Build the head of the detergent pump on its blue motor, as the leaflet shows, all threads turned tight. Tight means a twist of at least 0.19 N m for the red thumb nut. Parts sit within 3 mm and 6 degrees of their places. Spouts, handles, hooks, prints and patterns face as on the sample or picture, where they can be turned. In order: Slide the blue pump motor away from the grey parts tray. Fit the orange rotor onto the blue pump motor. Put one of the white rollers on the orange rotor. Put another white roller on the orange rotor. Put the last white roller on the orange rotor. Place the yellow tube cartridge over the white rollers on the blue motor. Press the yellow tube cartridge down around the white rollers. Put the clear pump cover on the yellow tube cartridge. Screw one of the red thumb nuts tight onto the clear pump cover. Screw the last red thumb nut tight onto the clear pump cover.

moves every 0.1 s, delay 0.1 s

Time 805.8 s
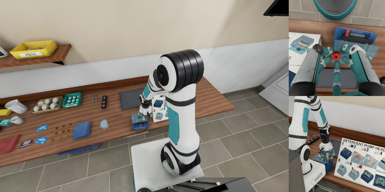C550 R504690355500600500413500550034t500475646i524492647m515520646r486520646l477492647e525541307

R501499500500448499500
R501500500500448500500
R502500499500448500500
R502499499500448500500
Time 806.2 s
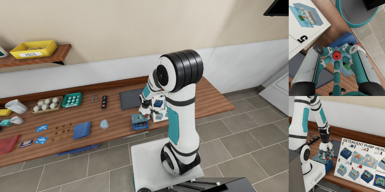C550 R504691355500600500403500474034t500475646i524492647m515520646r486520646l477492647e525541307

R501499499500448500500
R501499499500448500500
R501499499500451500500t500502500i498501500m499499500r501498500l502501500
R501499499500459500500t500504500i495502500m497497500r502496500l505502500
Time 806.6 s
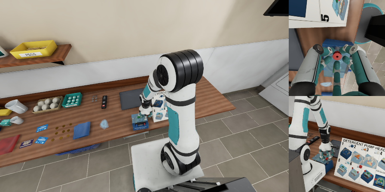C550 R504691355500600500449500414034t500475646i524492647m515520646r486520646l477492647e525541307

R501499499500469500500t500504500
R501499499500484500500t500504500i495502500m497496500r503496500l505501500
Rt500502500i498500499m499498500r501498500l501500500
Rt500502499i494501497m498497498r503497498l504501498
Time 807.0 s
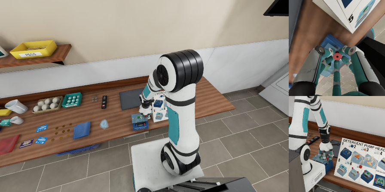C550 R504691355500600500493500400025t500480646i521494647m512517646r488517647l481494647e525541307

R501500500500500500500t500505497i490503494m495493495r505494495l508503495
R501500500500504500500m496494496
R501499500500515500500i491502496r503496498l506502497
R501498499501529500500t500503498l505501497
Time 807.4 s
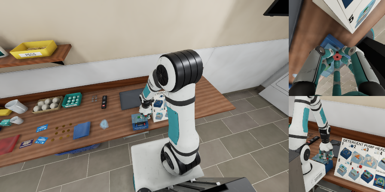C550 R504691355500600500491500400021t500482645i520495646m511515645r490514645l484495645e525541307

R501498499501541501500
R501499499500548501500l506500497
R501499499500551500500t500505498i490504495m495495497r503495497l507501497
R501499499500552500500t500506497i488504494m494493496r504494496l509501496
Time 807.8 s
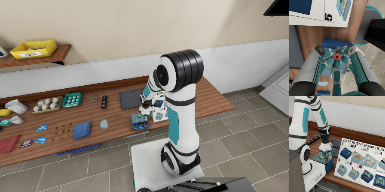C550 R504691355500600500440500420021t500481645i519494646m511515645r490514645l483495645e525541307

R501499499500552500500l509502495
R501499499500552500500i489504494m495494496
R501499499500552501500l510502495
R501499499500552501500
